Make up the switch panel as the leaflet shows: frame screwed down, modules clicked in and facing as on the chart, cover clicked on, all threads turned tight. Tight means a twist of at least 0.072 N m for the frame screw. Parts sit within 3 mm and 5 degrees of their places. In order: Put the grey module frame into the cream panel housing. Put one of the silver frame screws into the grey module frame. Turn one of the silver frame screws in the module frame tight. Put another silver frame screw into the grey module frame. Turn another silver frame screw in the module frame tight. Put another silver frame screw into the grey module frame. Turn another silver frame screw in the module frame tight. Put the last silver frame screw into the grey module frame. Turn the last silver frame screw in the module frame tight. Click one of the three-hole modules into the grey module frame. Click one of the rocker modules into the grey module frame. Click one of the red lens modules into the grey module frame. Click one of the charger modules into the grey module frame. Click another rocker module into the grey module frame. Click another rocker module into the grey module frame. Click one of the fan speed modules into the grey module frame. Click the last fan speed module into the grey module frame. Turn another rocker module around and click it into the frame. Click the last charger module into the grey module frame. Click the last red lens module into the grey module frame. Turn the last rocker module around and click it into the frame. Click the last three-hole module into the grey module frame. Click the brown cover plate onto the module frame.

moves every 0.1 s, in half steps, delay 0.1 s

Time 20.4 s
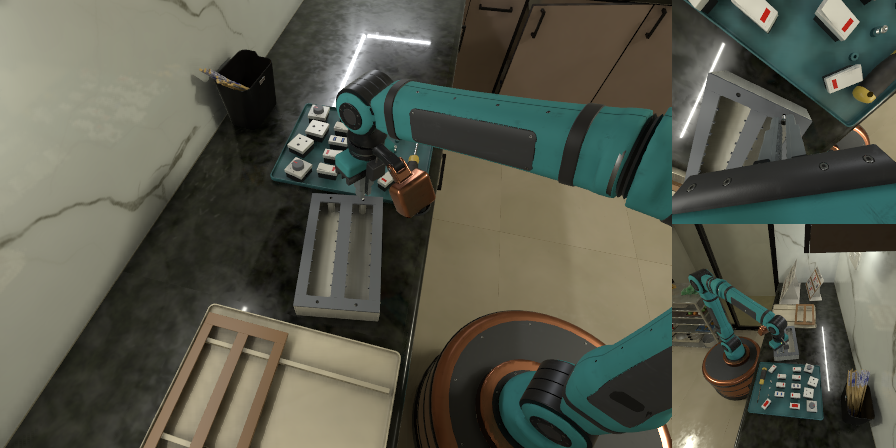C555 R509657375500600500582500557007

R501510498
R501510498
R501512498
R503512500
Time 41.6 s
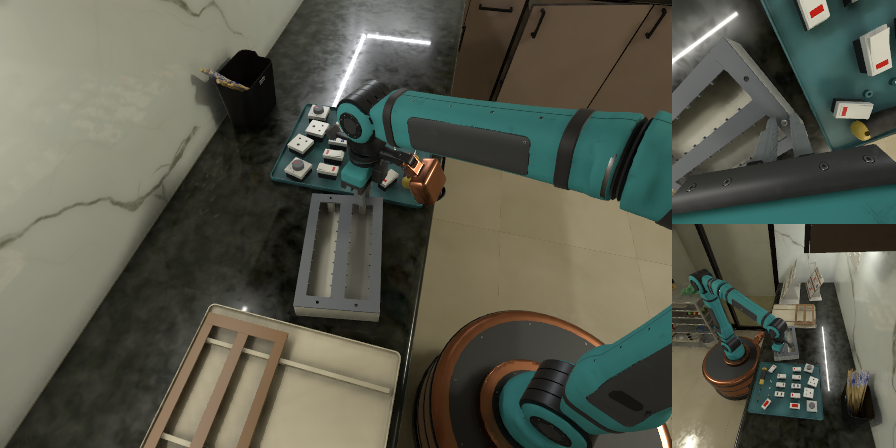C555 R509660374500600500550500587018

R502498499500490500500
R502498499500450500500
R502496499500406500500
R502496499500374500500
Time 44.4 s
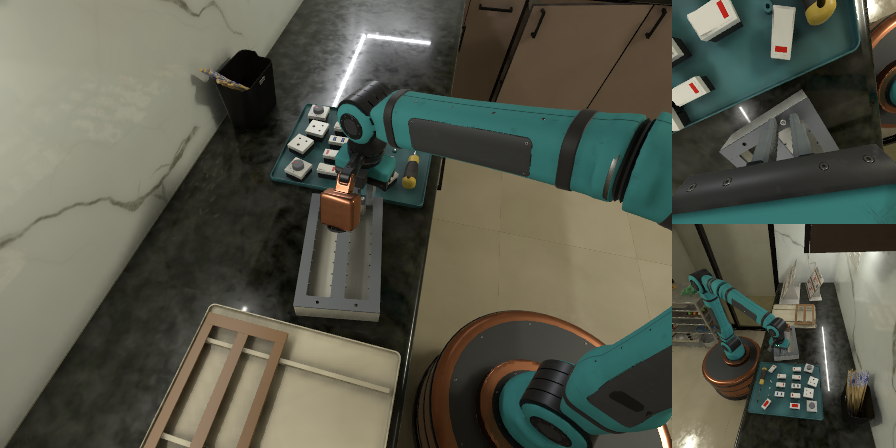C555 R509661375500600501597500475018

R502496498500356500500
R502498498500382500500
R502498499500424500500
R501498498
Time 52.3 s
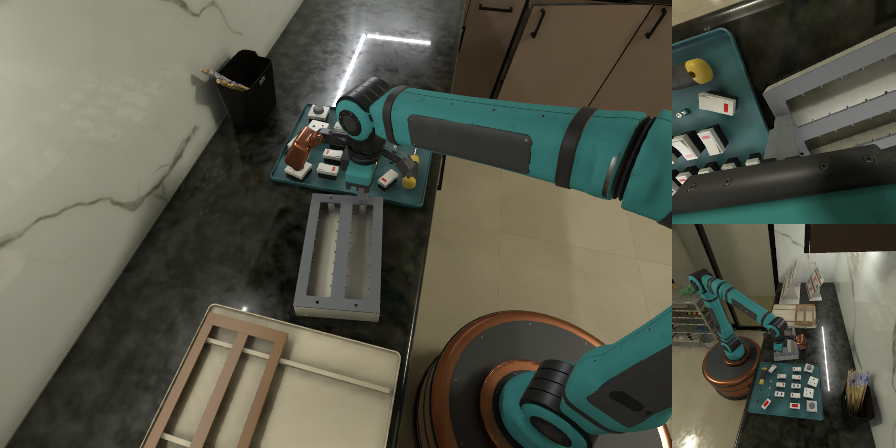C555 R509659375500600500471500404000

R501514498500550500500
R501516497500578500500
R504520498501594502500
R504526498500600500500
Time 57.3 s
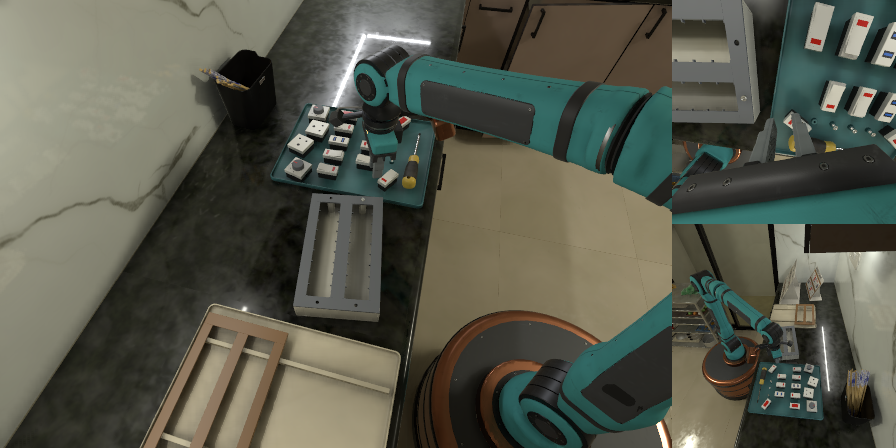C555 R517654391500600499471501596022

R522496538502400501500
R523496540502400501500
R523498539502398501500
R522498538502398501500
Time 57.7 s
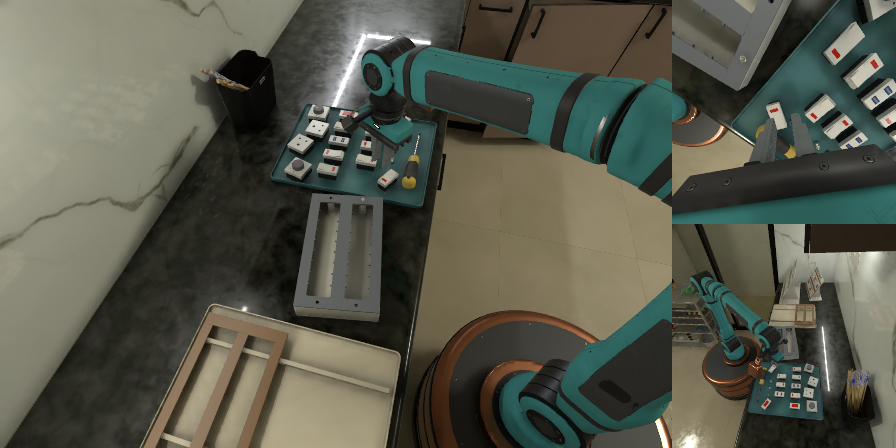C555 R521654397500600499424500565022

R522498539502398499500
R522498538502400499500
R523498538502400499500
R523500539501402502500
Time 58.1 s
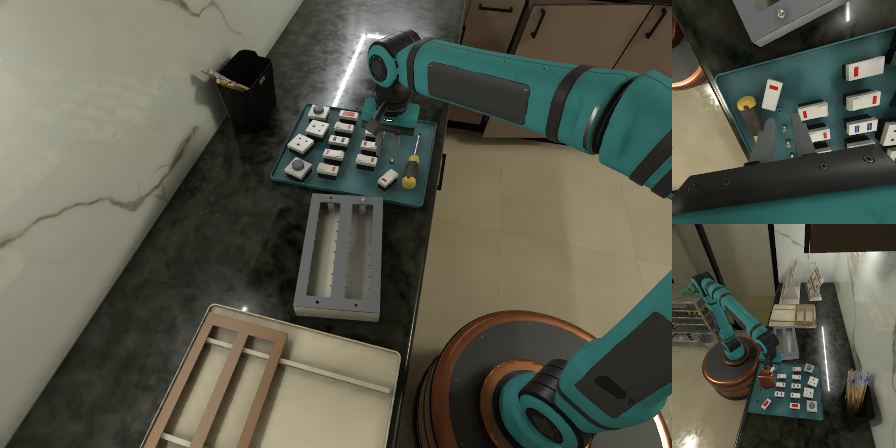C555 R524654404500600500401500513022

R526506545500408502500
R529512550500418502500
R526522544500444500500
R517526529
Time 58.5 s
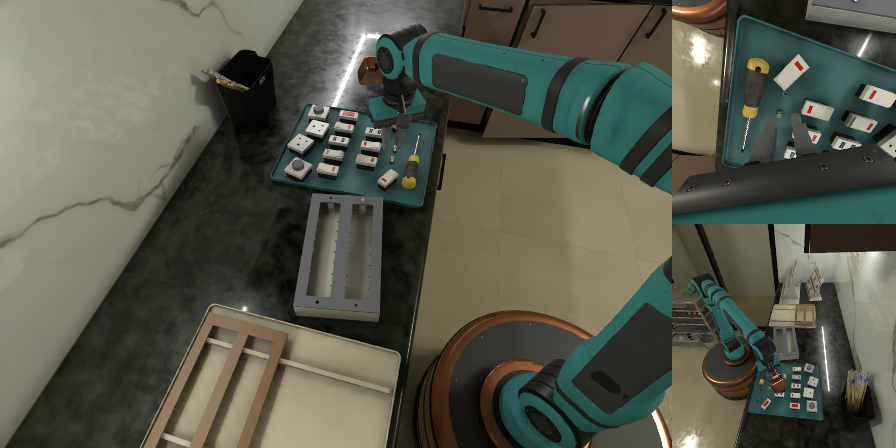C555 R528656412500600500406500466022

R510520514
hold
R503502499
hold
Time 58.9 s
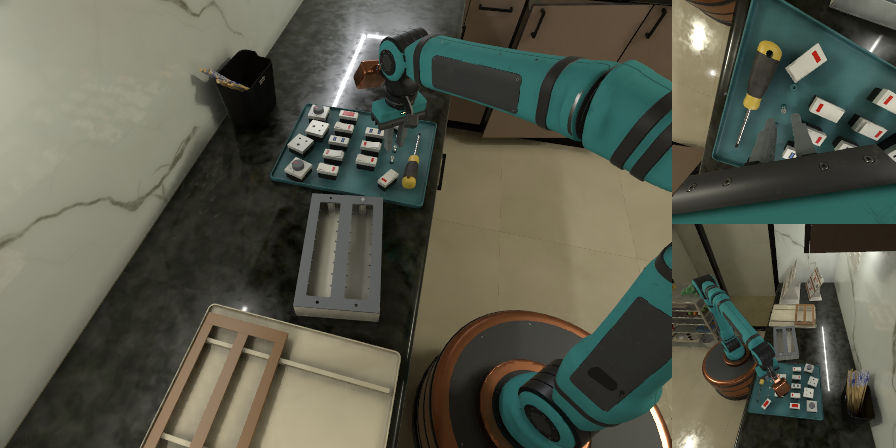C555 R529659414500600500408500462022

hold
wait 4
R501518498
R502538496
R502552496
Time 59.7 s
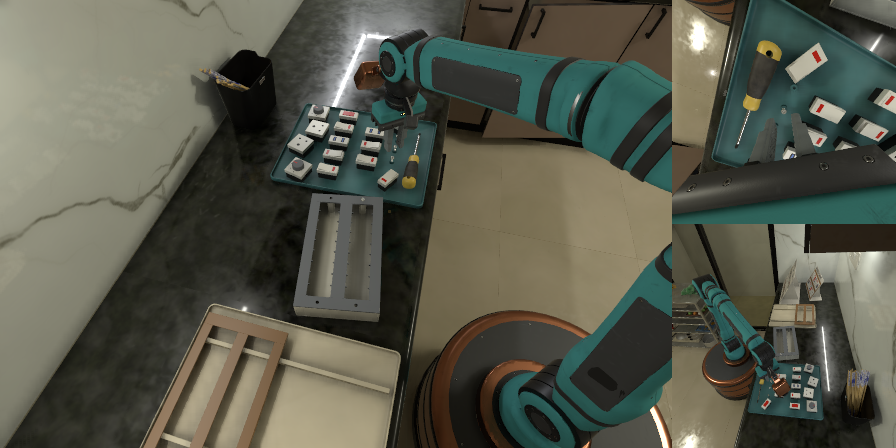C555 R529661414500600500407500462022

R503548497
R503530499
hold
hold
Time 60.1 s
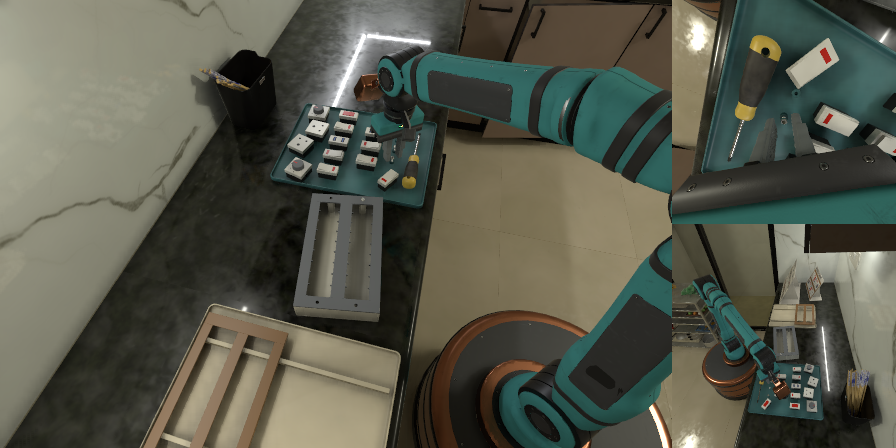C555 R529668414500600500407500462022

R501498498502498501478
hold
hold
R501496498500500500500
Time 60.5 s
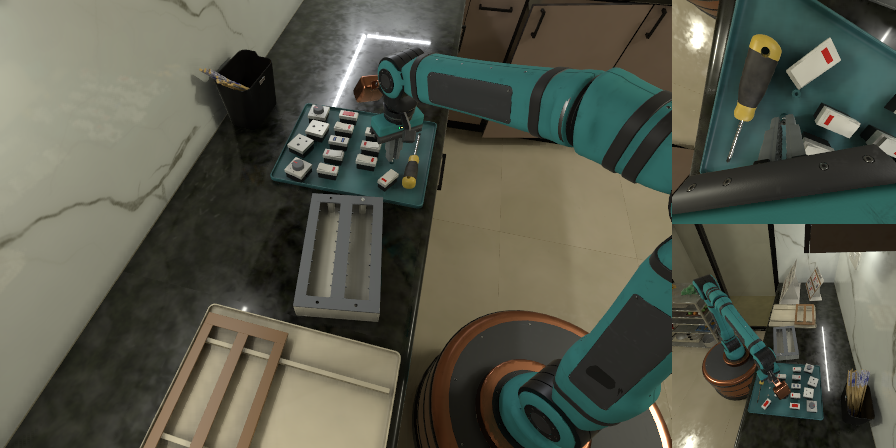C555 R529668414500600500408500461007

hold
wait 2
R503468499
R500438494
R491408470500492500500
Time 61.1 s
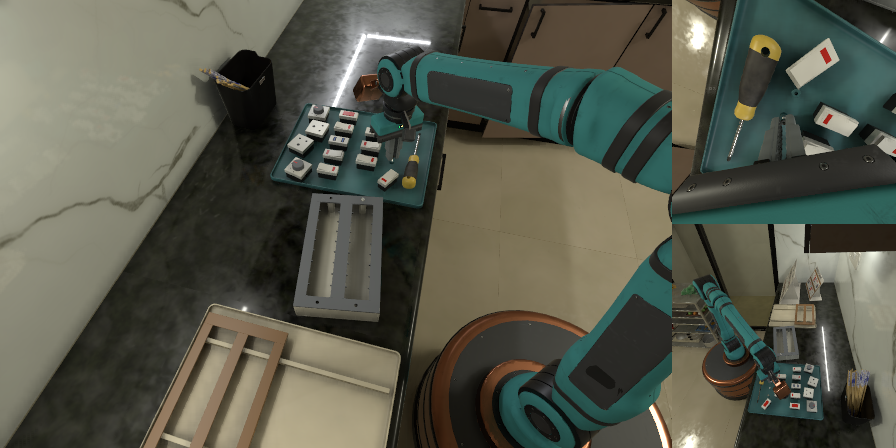C555 R529664414500600500408500462007

R477402441500482500500
R459422402500460500500
R447450375500438500500
R438478355499418502500
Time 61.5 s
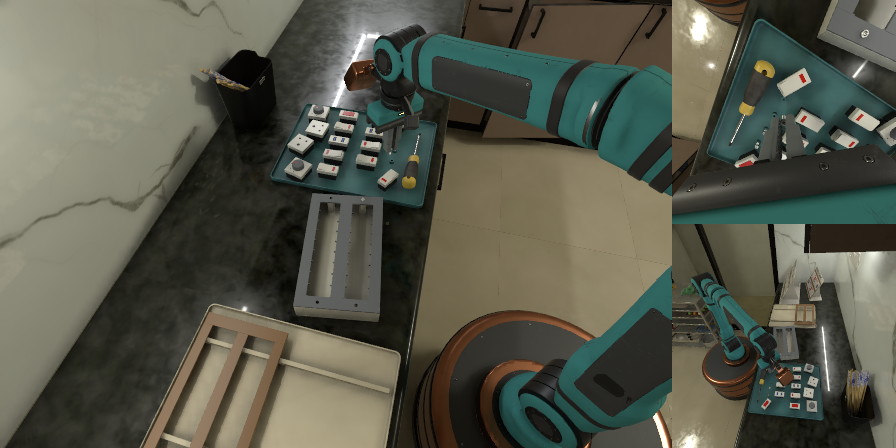C555 R523651401501600501416501446007

R437490347499406502500
R436496345497400500500
R435498346497400500500
R434498346497398499500
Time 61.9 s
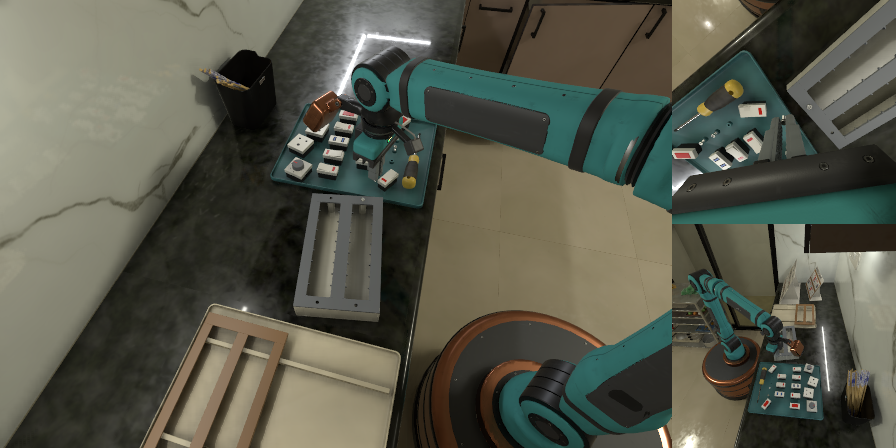C555 R513650377501600501456501410007

R434500347498398501500
R435498347498398501500
R435500345496400503500
R436498346496400500500
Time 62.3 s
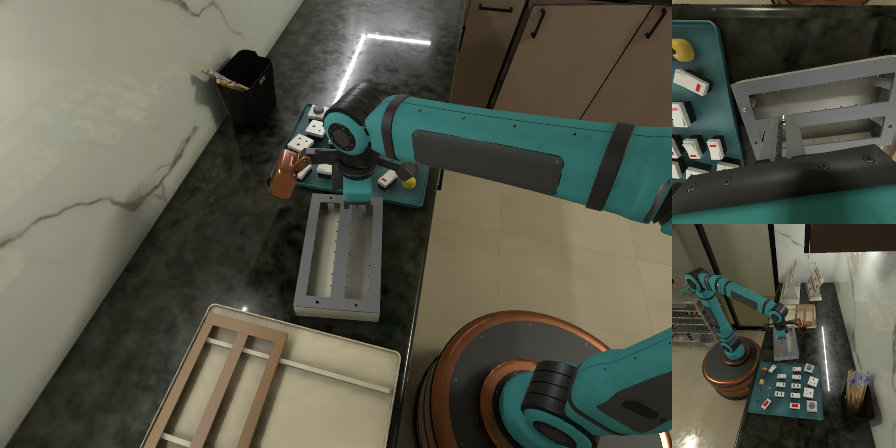C555 R502650352501600501512501401007

R435500346496402502500
R439500354498414499500
R442502363497432501500
R450504382497454501500
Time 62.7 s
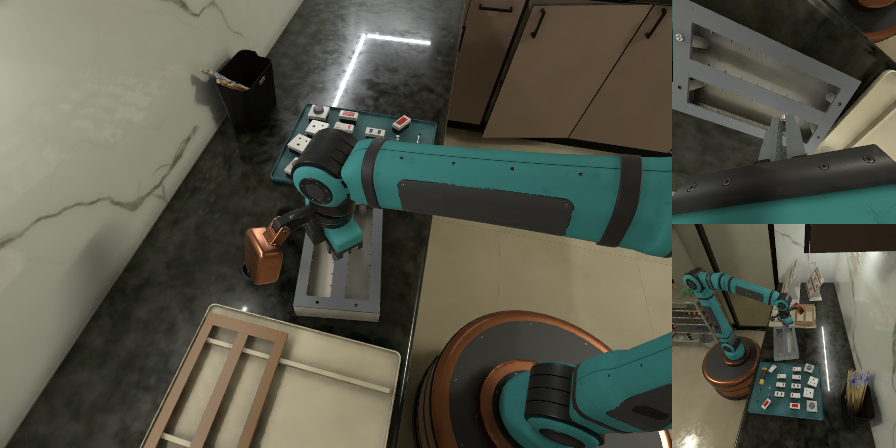C555 R492651329500600501558501418007

R459508402497472500500
R471518431
R481524457
R492522479
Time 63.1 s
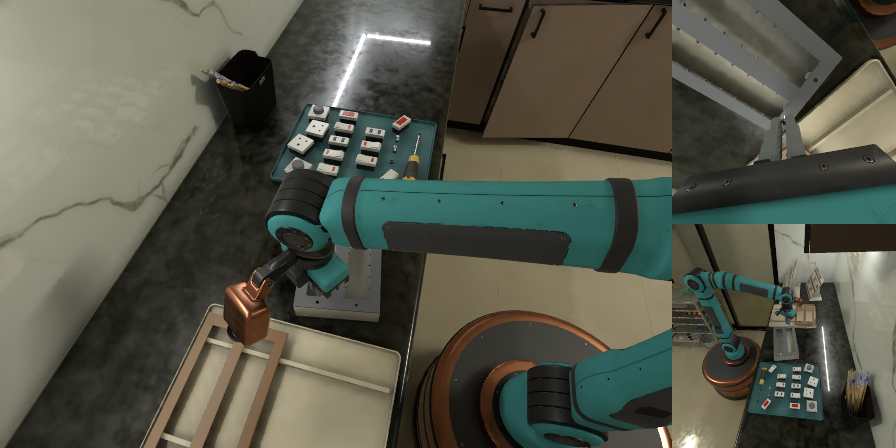C555 R486653315500600500567500426007

hold
hold
hold
hold
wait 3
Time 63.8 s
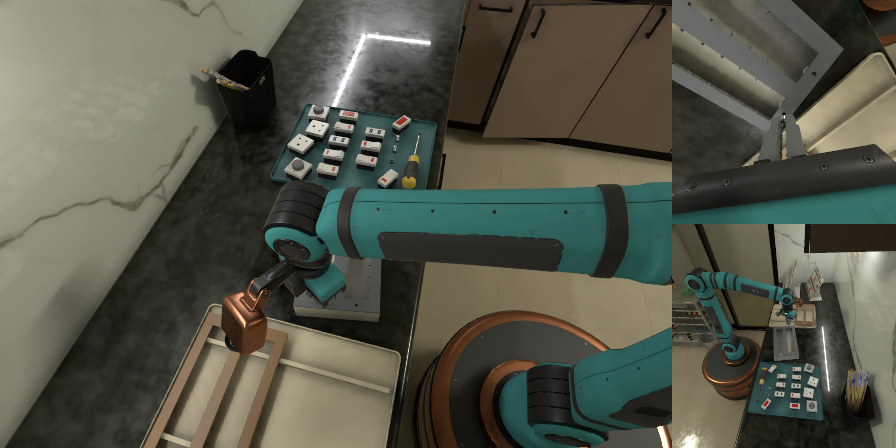C555 R485655315500600500567500426007

R501500501
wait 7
R501500499
R501504499
R501508499
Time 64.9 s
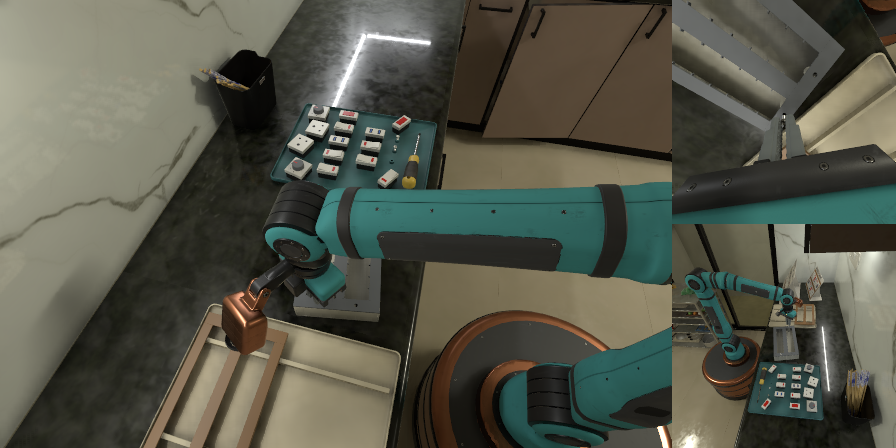C555 R485655315500600500567500426007

R501510499
R501510499
R501510499
R503512500
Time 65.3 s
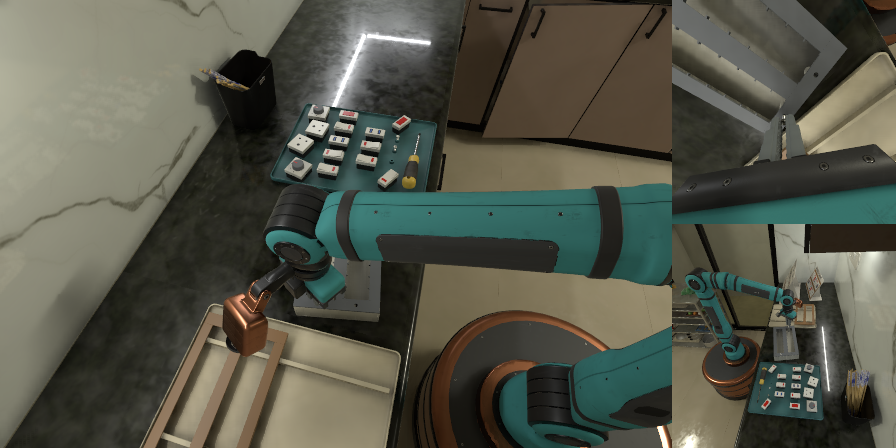C555 R485657315500600500567500426007

R503512500
R503512500
R501510499
R501508499
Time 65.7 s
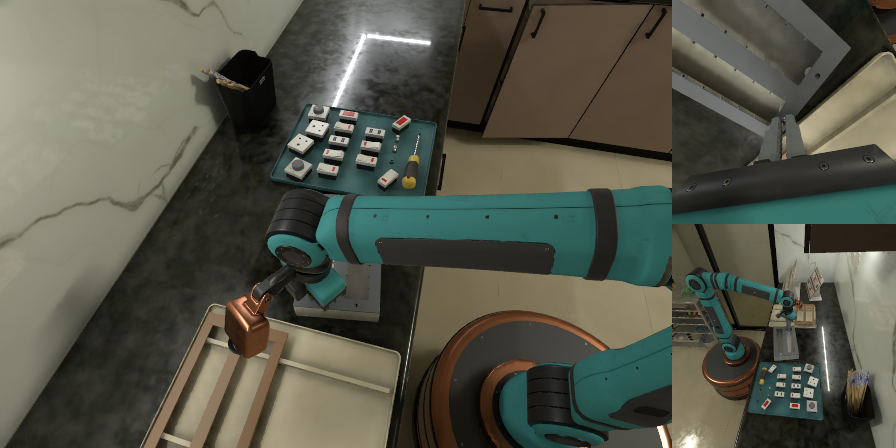C555 R485659315500600500567500426007

hold
R501498499
hold
hold
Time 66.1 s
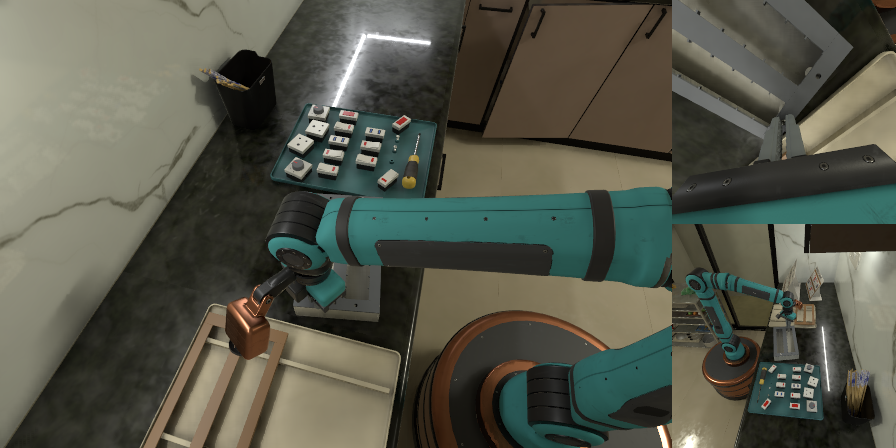C555 R485660315500600500567500426007

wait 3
R503498500500546500500
R503498500500592500500
R503498500500630500500
R502498501502642501500
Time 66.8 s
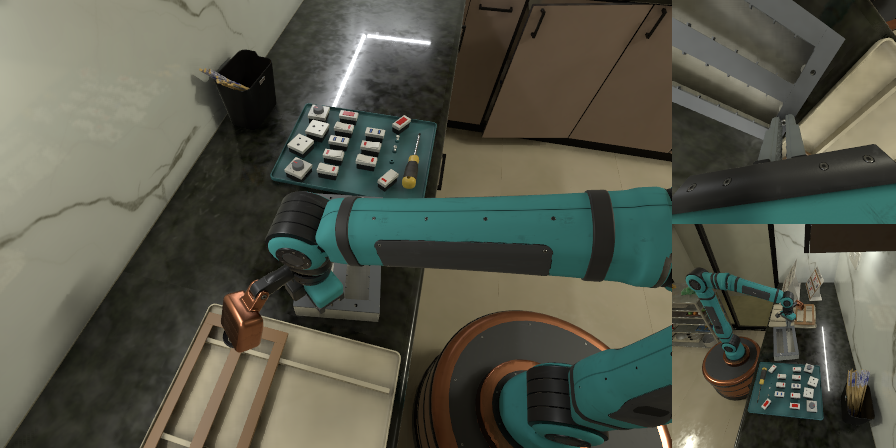C555 R485660315500600500543500410007

R502498501502646501500
R502498500502646500500
R502498500502646500500
R502498499502646499500
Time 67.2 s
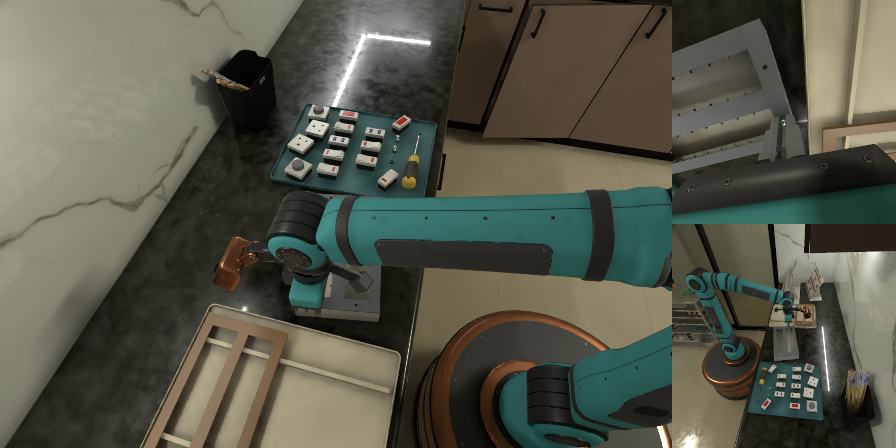C555 R485660315500600500464500407007

R502498499503646501500
R502498499503646500500
R501498498503646500500
R501498498500646500500
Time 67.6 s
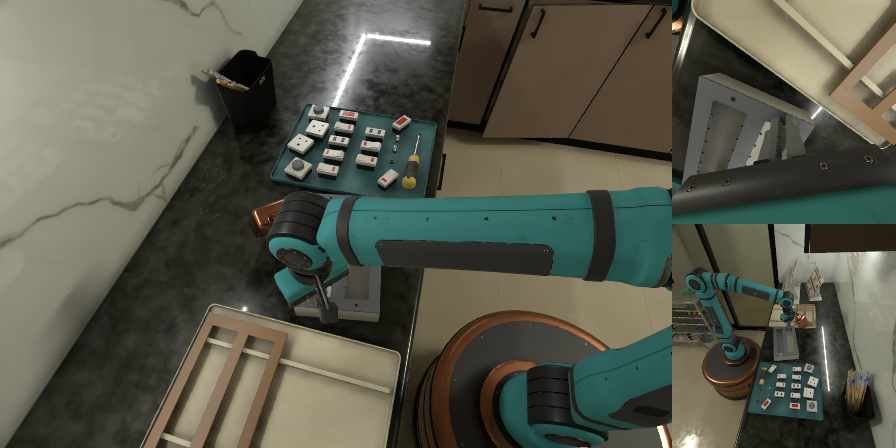C555 R485660315500600501407500464007

R501498498500646500500
R502498498500646500500
R502498500500646500500
R502498499500646500500
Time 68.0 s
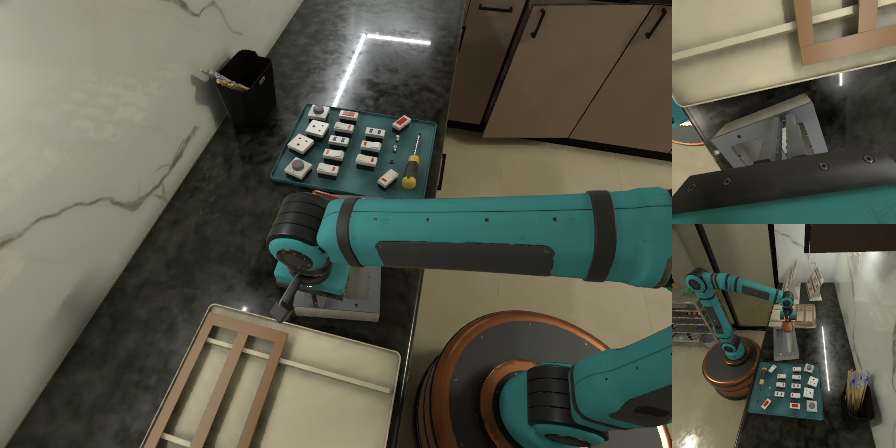C555 R485660315500600501410500544007

R502498499500648500500
R501498499500648500500
R501498498499636502500
R501498498499596502500
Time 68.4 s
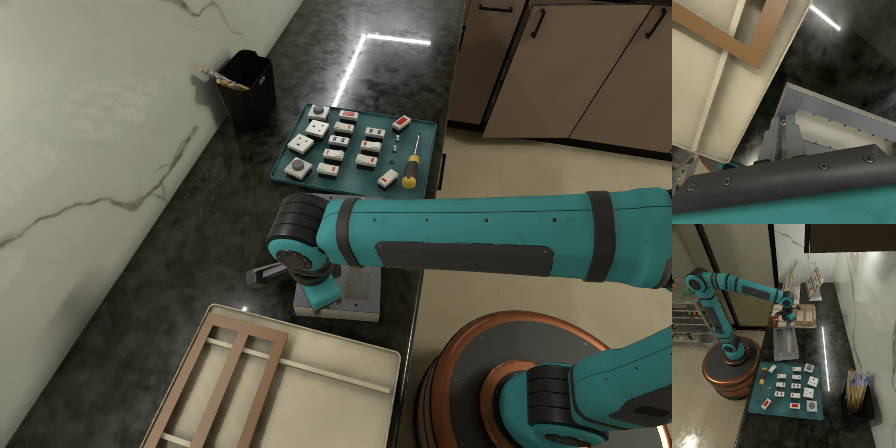C555 R485660315500600501472499596007

hold
hold
hold
R500498500500502500500
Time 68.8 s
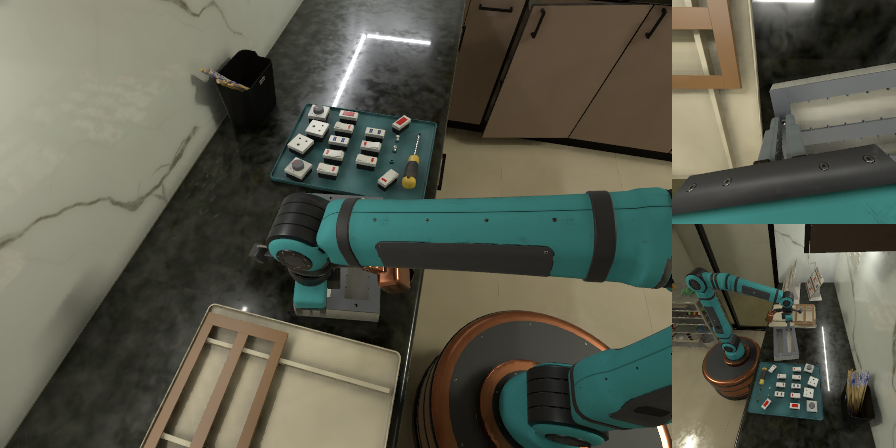C555 R485660315500600501504499600007

hold
hold
R502498500502498500500
hold
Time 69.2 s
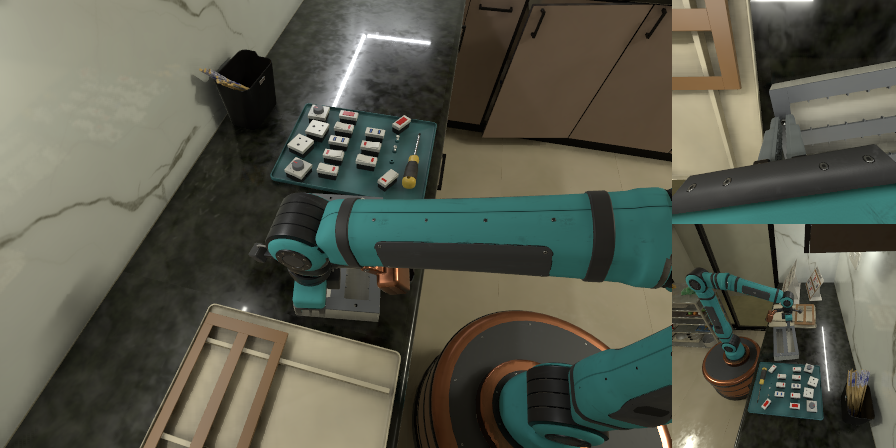C555 R485660315500600501504499600007

hold
hold
R502498500500500500500
R502498500498502500511
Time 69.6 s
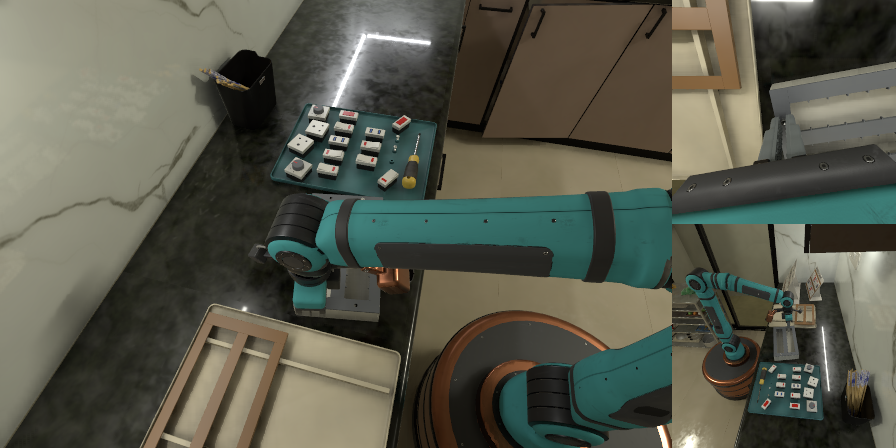C555 R485660315500600501503499600007

hold
hold
hold
R502498498500480502500
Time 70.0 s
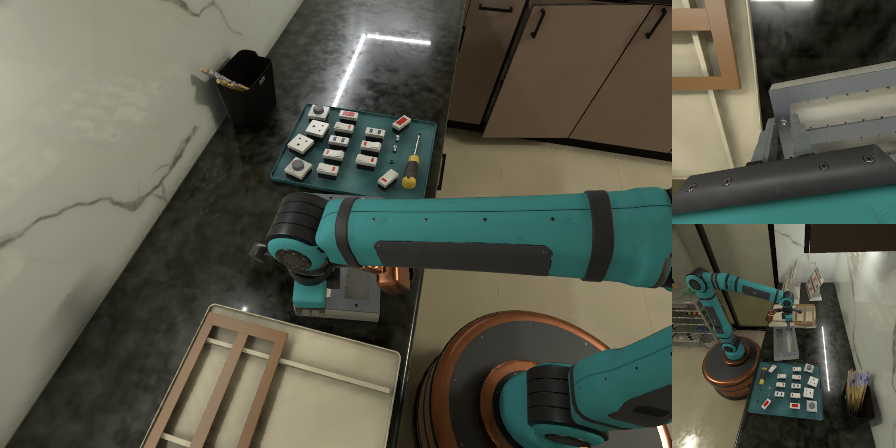C555 R485660315501600500504500600018

R500498498500438502500
R500500498498396500500
R500500500500368500500
R500502500500360500500
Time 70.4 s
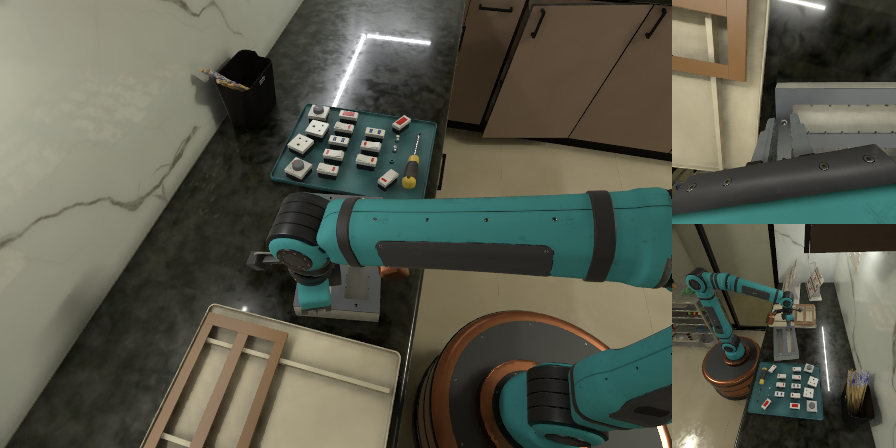C555 R485660315500600500469500595018

R503500499500356500500
R503500500500356500500
R501500499500356500500
R502498499501356502500
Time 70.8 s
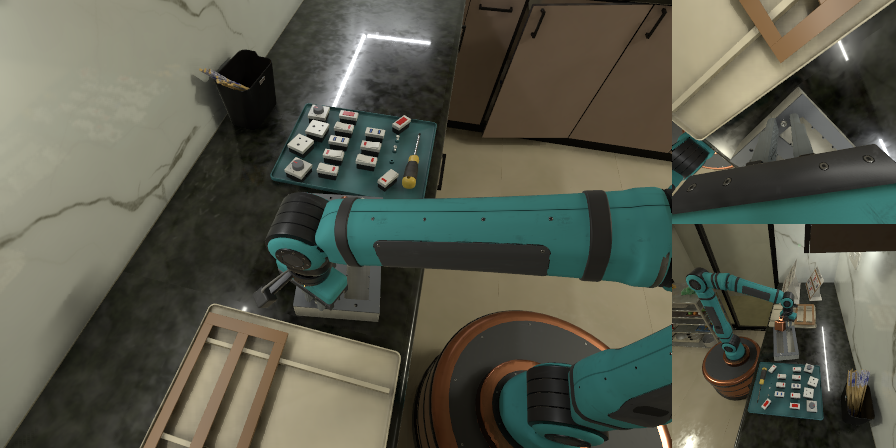C555 R485661315501600500410501543018

R502498499501356502500
R502498500500356502500
R502498500500356500500
R502498499500356500500
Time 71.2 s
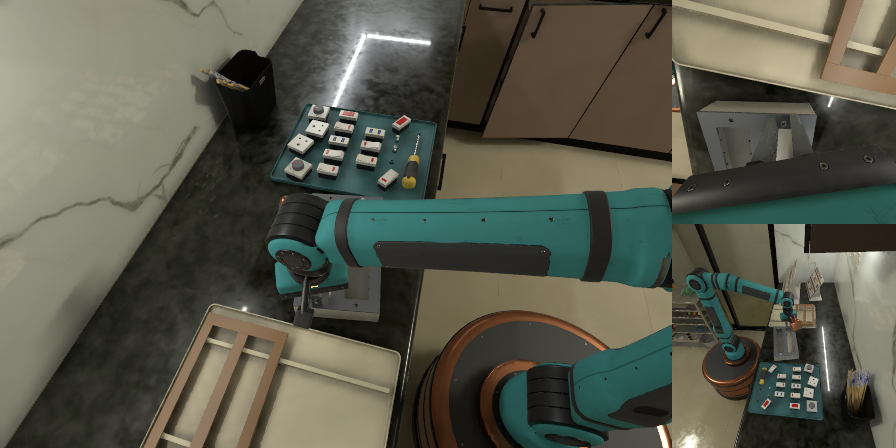C555 R485661315500600500407500464018

R503498499500356500500
R501498498499356502500
R502498499498356501500
R502498499498358501500
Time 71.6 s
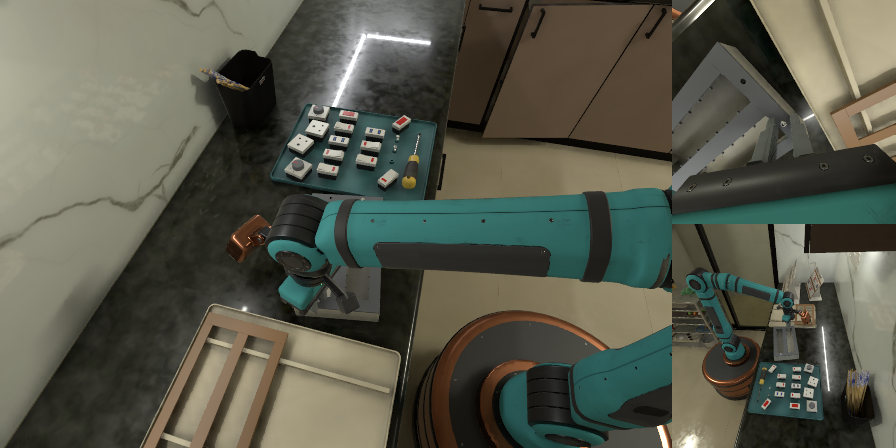C555 R485661314500600500462501407018

R502496499500358500500
R502496500500356500500
R502498500500356500500
R502498501498356499500
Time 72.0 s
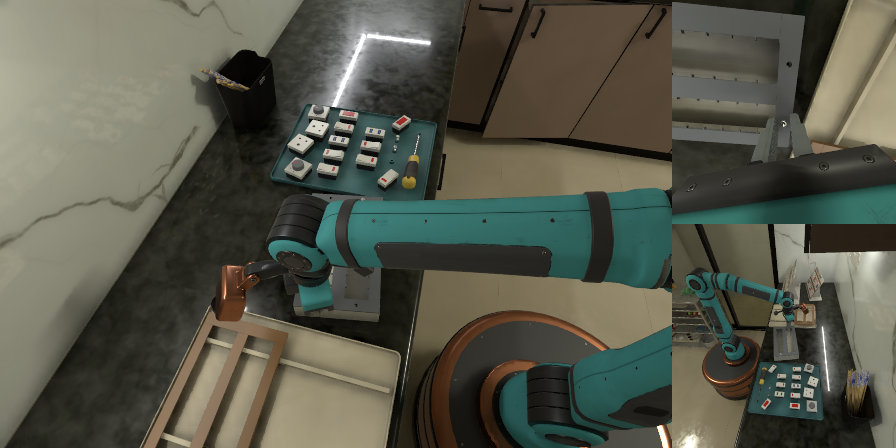C555 R485661314500600501541501409018

R502498501498356499500
R500498500499356499500
R502498499500356500500
R502498499500356500500
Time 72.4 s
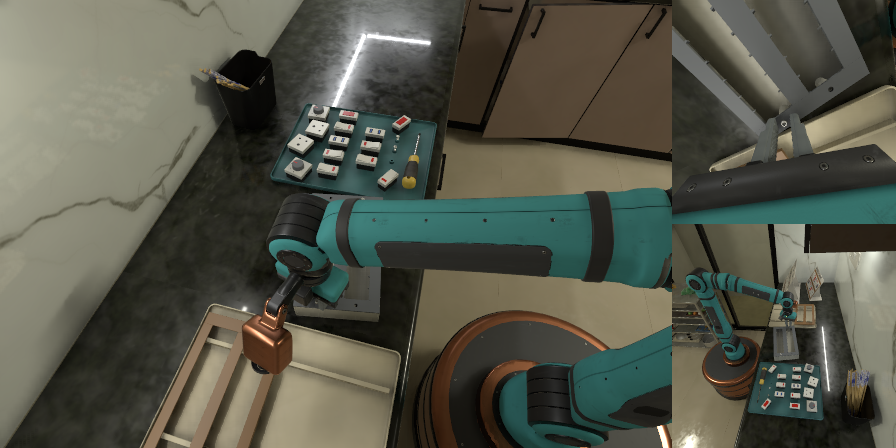C555 R485661315500600500595500468018

R502498500500356500500
R502498500500356498500
R500498500500358498500
R501498498501360498500
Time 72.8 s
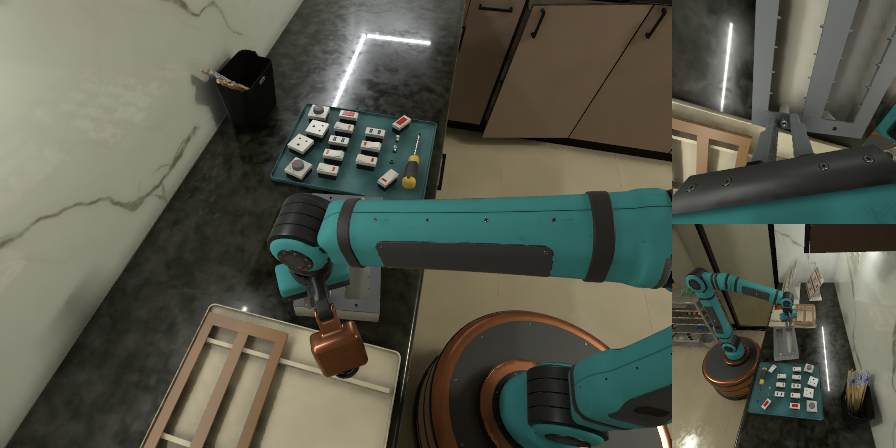C555 R485661315500600500588500547018

R501498498500394500500
R501498499500436500500
hold
hold
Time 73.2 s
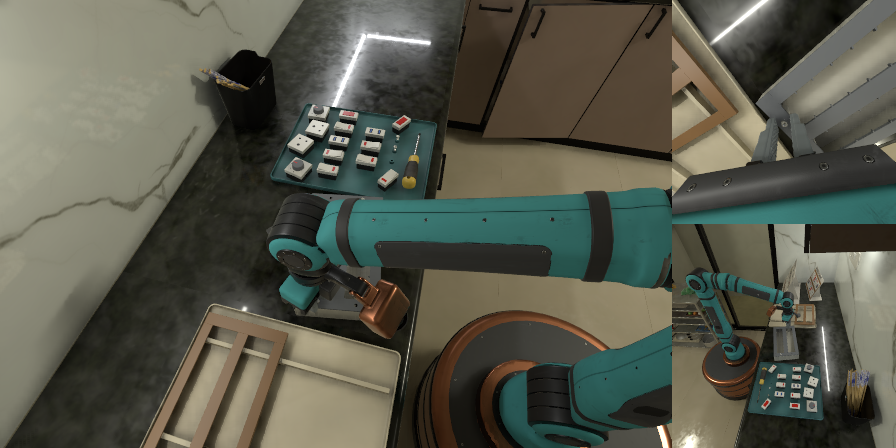C555 R485661315500600500549500587018

hold
hold
R502498499500502500481
hold
hold
